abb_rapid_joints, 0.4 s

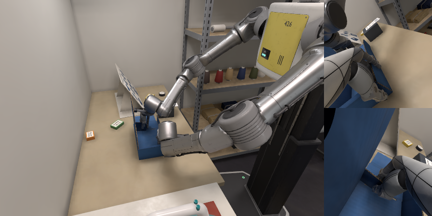R joints 50 18 -76 58 31 -84 146, 703 -169 35, 15 12 -98, 15 -98 -9, 0, tips 18 45 133, 25 60 137, 6 58 134, -11 48 130. L joints 55 30 -97 62 -42 25 92, 578 14 42, 2 -8 -100, -7 99 -8, 46, tips 12 -10 135, 27 -93 138, 6 -52 128, -13 -45 120. Torso joints 914. Base. Camera 643 725 700, -6 -86 -51, -100 7 0
T_ROB_R: MoveAbsJ [49.9,17.6,-75.8,57.7,31.2,-83.6,145.6], vmax, fine, tool0;
T_ROB_R: g_MoveTo 0.0;
T_ROB_R: Set_thumb [17.8,45.2,132.9];
T_ROB_R: Set_index [25.5,59.6,137.1];
T_ROB_R: Set_middle [5.7,57.7,133.8];
T_ROB_R: Set_ring [-11.3,48.0,129.8];
T_ROB_L: MoveAbsJ [55.3,30.5,-96.6,62.2,-41.6,25.2,91.9], vmax, fine, tool0;
T_ROB_L: g_MoveTo 46.3;
T_ROB_L: Set_thumb [11.9,-10.4,135.4];
T_ROB_L: Set_index [26.9,-93.5,138.4];
T_ROB_L: Set_middle [6.2,-52.2,128.3];
T_ROB_L: Set_ring [-12.5,-45.0,120.3];
Set_torso [913.6];
Set_base [0.0,0.0,0.0];

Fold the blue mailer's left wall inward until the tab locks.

T_ROB_R: MoveAbsJ [49.8,17.3,-75.9,57.1,31.4,-83.1,145.4], vmax, fine, tool0;
T_ROB_R: Set_thumb [26.8,67.2,122.9];
T_ROB_R: Set_index [22.1,43.1,131.1];
T_ROB_R: Set_middle [5.4,48.7,128.7];
T_ROB_R: Set_ring [-11.3,48.3,129.8];
T_ROB_L: MoveAbsJ [59.7,29.2,-102.3,61.8,-43.3,24.5,98.4], vmax, fine, tool0;
T_ROB_L: g_MoveTo 30.1;
T_ROB_L: Set_thumb [12.9,-14.7,135.5];
T_ROB_L: Set_index [26.2,-93.1,138.4];
T_ROB_L: Set_middle [6.2,-51.2,127.3];
T_ROB_L: Set_ring [-11.4,-44.8,119.1];
Set_base [-0.1,0.0,0.0];
